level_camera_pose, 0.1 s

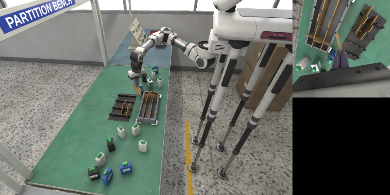R -84 679 947, -4 100 1, -85 -3 -53, 2. Base. Camera 852, -2 64 76, 100 2 0
R479670487496600501415497447002 B500500500

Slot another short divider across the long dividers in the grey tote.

R487670483494600501440497420000
